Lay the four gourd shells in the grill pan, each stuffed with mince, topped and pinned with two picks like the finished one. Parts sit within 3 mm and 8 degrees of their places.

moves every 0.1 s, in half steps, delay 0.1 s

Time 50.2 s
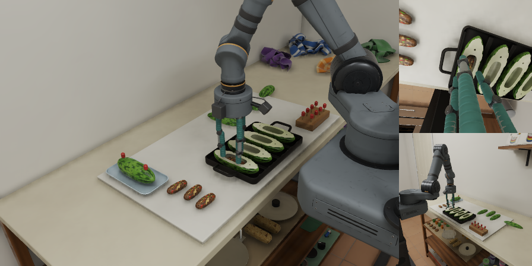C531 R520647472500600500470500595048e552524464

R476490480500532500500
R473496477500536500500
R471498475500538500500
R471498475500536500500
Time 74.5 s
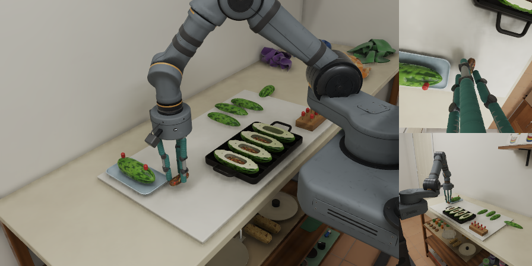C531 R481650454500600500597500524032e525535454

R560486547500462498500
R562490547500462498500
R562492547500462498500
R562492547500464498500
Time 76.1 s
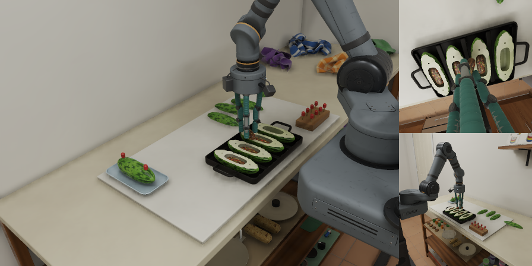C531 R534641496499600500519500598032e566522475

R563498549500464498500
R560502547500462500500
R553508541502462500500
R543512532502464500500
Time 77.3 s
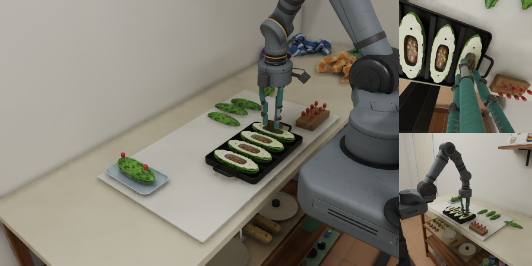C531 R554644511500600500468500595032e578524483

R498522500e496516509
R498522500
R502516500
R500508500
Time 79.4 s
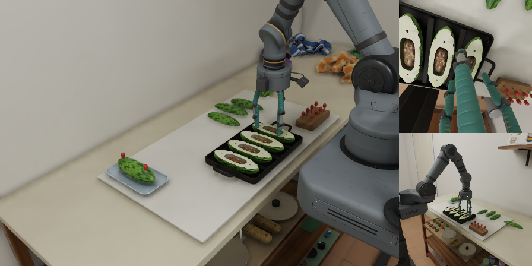C531 R553647512500600500468500595078e577527485

R436486559500502500500
R424496570
R419502575
R419504575
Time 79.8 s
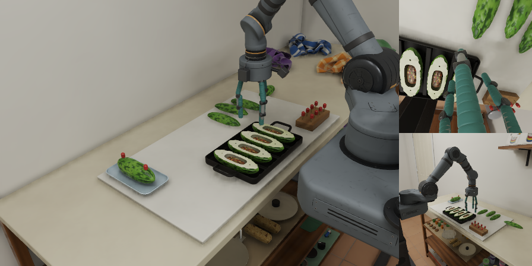C531 R539644525500600500469500595078e570530490

R421506575502502500500
R423510574
R431516564
R443520552502502502500
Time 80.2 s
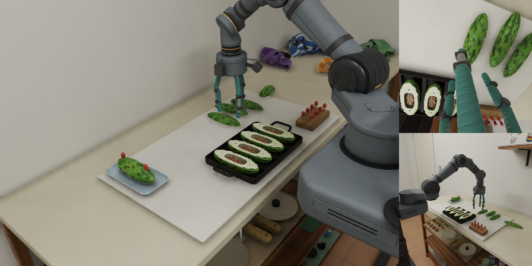C531 R524645538501600499470501595078e556542500

R464522536
R481520520
R494512509
hold
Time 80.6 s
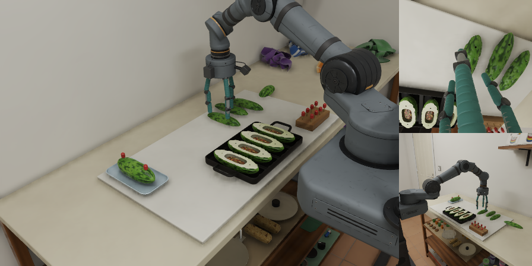C531 R516650546500600499471501596078e549551505

hold
hold
R496506499
R492512500
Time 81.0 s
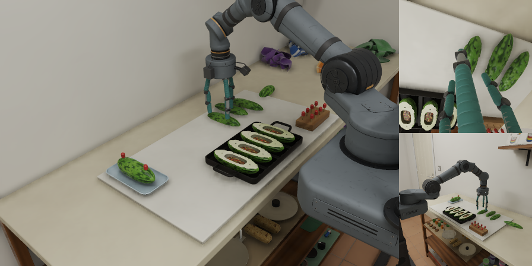C531 R515650547500600500471500596078e549551505

R494520501
R498524500
R500526500
R500524500
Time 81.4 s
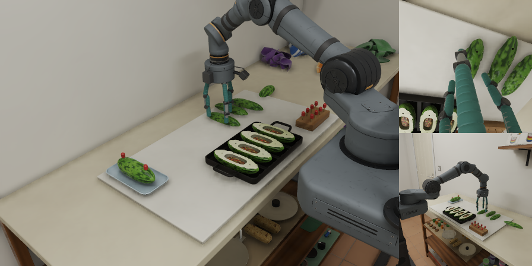C531 R514655547500600500471500596078e547554506

R500518500
R500510500
R500504500
hold
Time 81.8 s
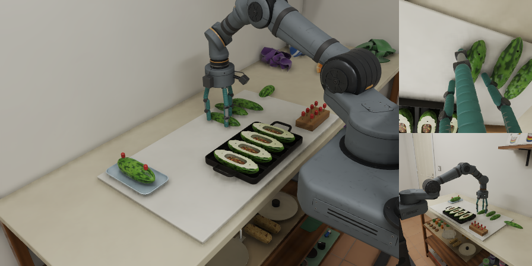C531 R514658547500600500471500596078e547556507

hold
R500500500500500500478
hold
hold
hold
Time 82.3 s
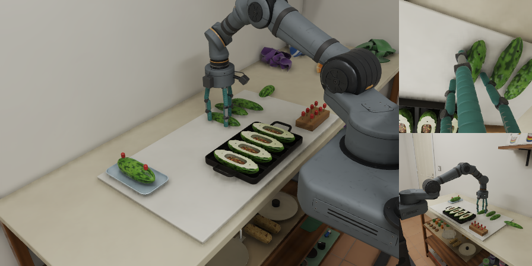C531 R514658547500600500471500596068e547556507

hold
hold
hold
R500502500500500500493
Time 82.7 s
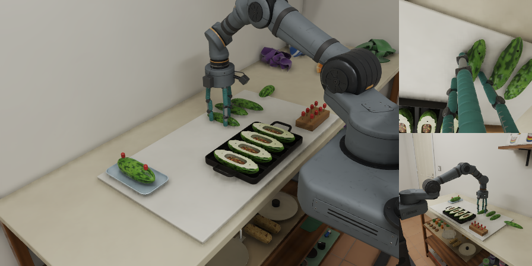C531 R514658547500600500471500596060e547556507

hold
hold
hold
R500502500500500500509
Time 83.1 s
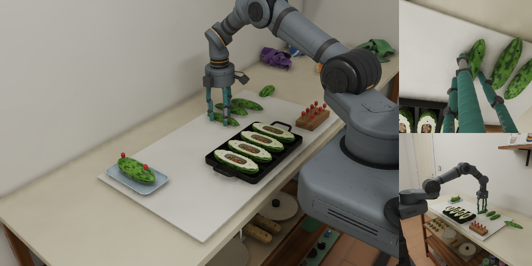C531 R514658547500600500471500596056e547556507

R500502500500500500490
hold
R500502500500500500509
hold
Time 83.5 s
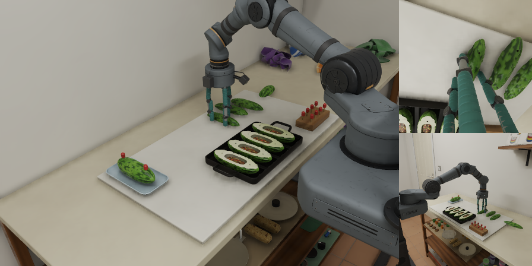C531 R514658547500600500471500596056e547556506

hold
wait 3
R500488500
R502476498
R504464481
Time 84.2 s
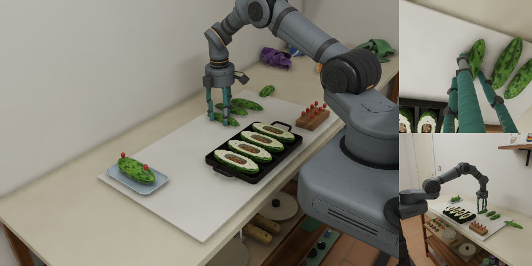C531 R514657546500600500471500596056e547555506

R510458457
R516458434500498500500
R521462418
R522466412e532444447
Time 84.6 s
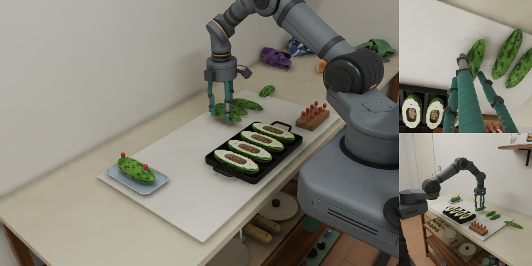C531 R516650541500600501471499596056e550545500

R521468410
R523470410498498500500
R523472410
R521476408
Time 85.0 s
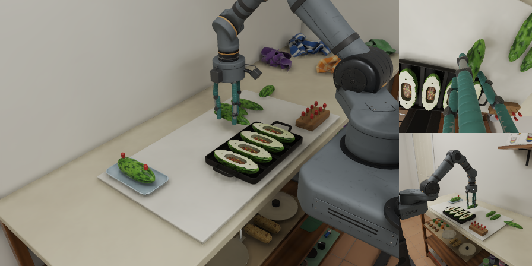C531 R521642519499600501470499595056e557533488

R521478410
R519486421498498498500
R518494433
R512506455
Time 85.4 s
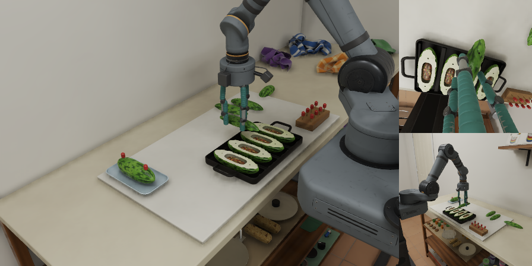C531 R525638503499600501469499595056e563524477

R506512476
R500510492
hold
hold
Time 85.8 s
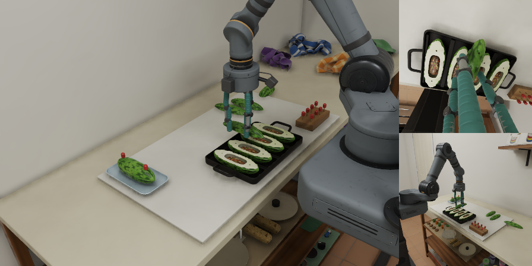C531 R528639494500600501469499595056e564523474

hold
R508512480
R515524460
R519528451
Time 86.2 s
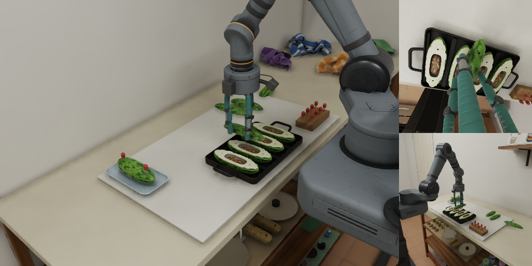C531 R529641492500600500468500595056e563523473

R518526456
R511522473
R504518489
R500514498
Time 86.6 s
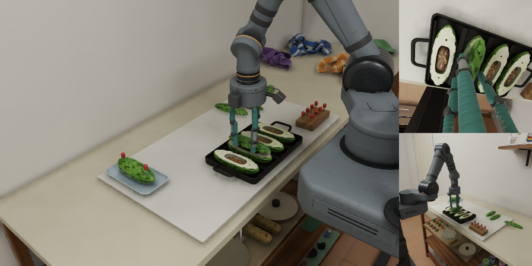C531 R532647484500600501469499595056e562524471

R500514500
R500512500498498500500
R500508500
R500502502500500500500
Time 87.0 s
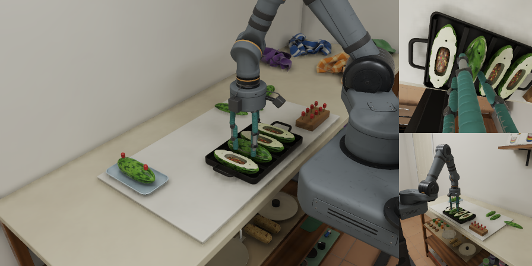C531 R532650484500600500468500595056e560526472

R500500500
hold
hold
R500500500500500500521
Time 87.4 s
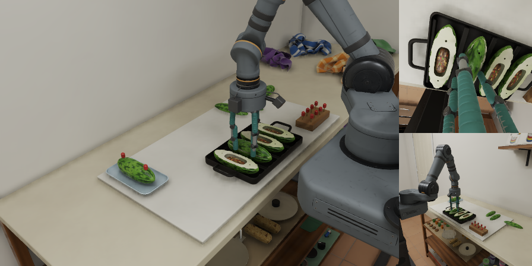C531 R531650484500600500468500595056e560526472

hold
hold
hold
hold
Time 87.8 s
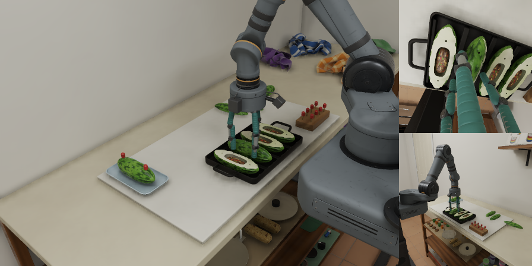C531 R531650484500600500468500595075e560526472

hold
hold
R500492500
R500482500
R500474500
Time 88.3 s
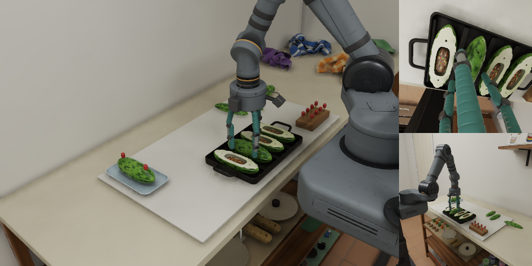C531 R532649484500600500468500595078e560525472

R500470500
R500472502
R500478502
R500488500
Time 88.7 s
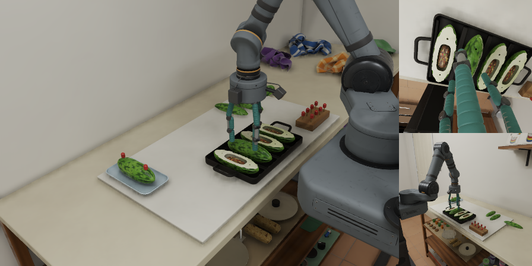C531 R532643484500600500468500595078e564522470

hold
hold
hold
B501494500
B501484500
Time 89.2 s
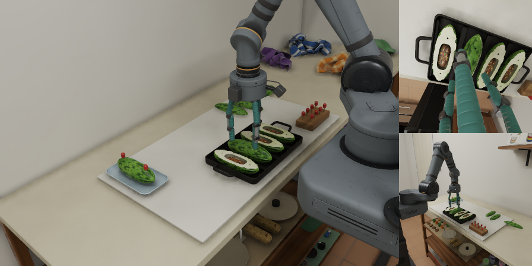C531 R532642484500600500468500595078e565522469

B500471500
B501460499
B502451499
B502444500
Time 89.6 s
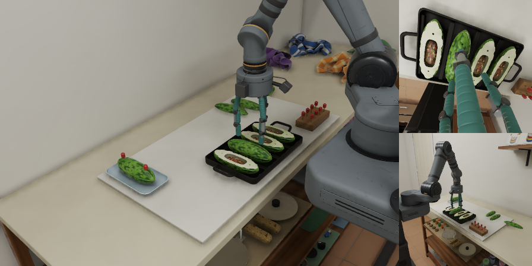C531 R539642492500600500468500595077e572522478

B502438500
B502434500
B503434500
B503435500
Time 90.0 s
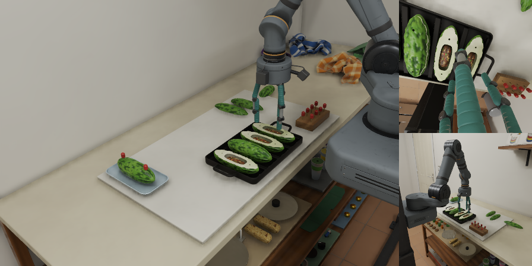C531 R556642512500600500468500595077e589522497

B502439499
B501444499
B501452500
B502461500
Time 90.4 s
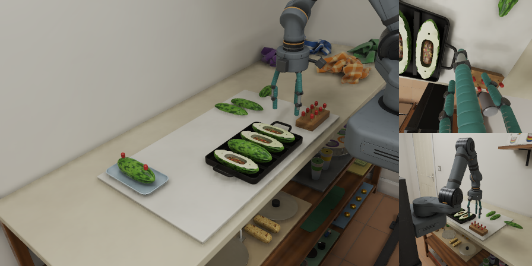C531 R574642533500600500468500595078e607522518

B502472500
B501483500
hold
hold
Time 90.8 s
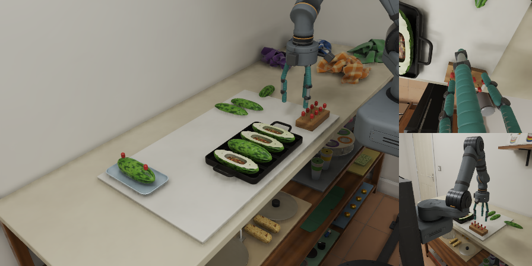C531 R582642543500600499468500595078e615522528

hold
hold
hold
hold
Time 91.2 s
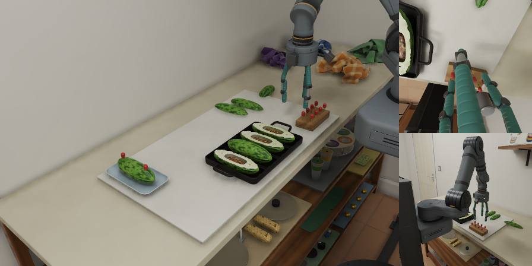C531 R581642542500600500468500595077e615522528

hold
R484502511
R468502523
R450504536
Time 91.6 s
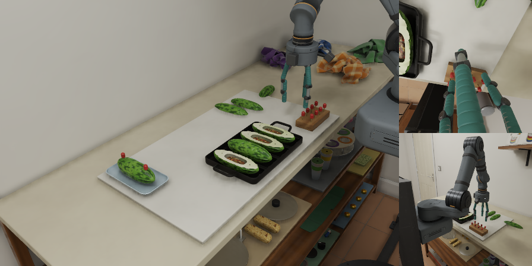C531 R581642543500600500468500595078e614522528

R438506547
R429506553
R423506556
R422508558
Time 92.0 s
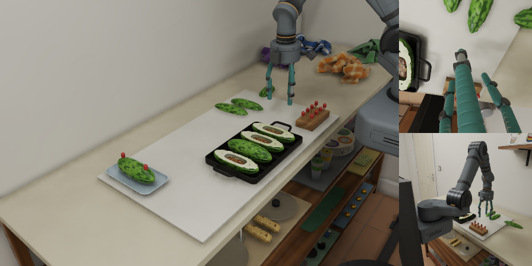C531 R568643553500600499468501595078e605527534

R422508558
R421510556
R423512556502502502500
R432518550
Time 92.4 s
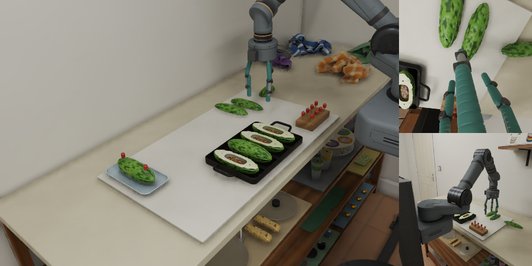C531 R551644565500600499468501595078e592536541

R445522541
R466522525
R482518514
R495510505
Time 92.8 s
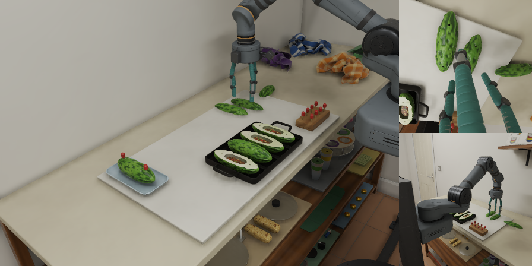C531 R540648573500600499469501595078e582546546

hold
R500500500
hold
R500502500
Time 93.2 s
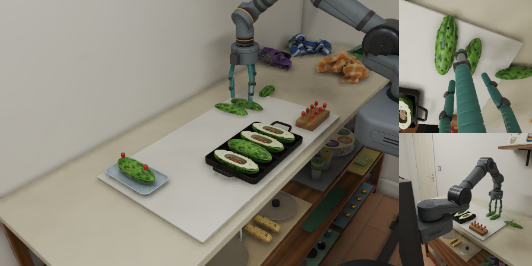C531 R539650574500600500469500595078e581547546

R500512500
R500522500
R500524500
R500522500
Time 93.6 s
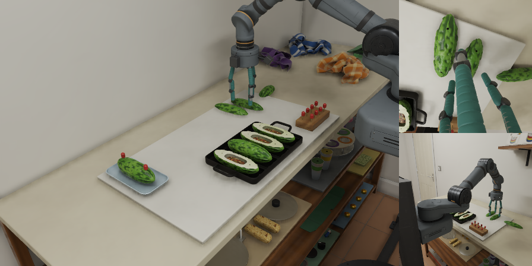C531 R539653574500600500469500595078e581548547

R502520500
R502520500502498500500
R500516500
R500510498500500500500
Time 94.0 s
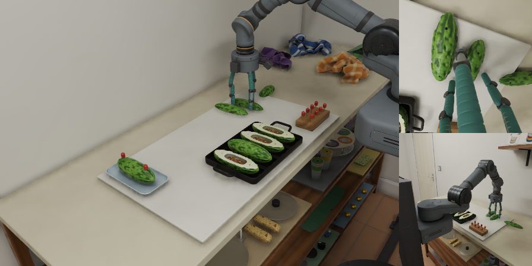C531 R539657574500600500468500595078e580550547

R498504500
hold
hold
hold
R500500500500500500478
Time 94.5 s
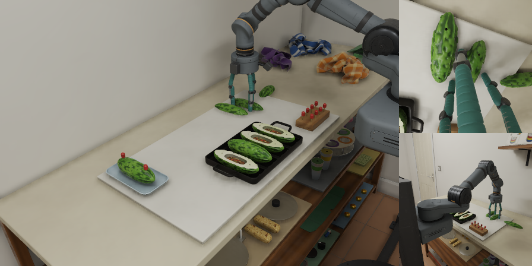C531 R539658574500600500469500595078e579551547

hold
hold
hold
hold
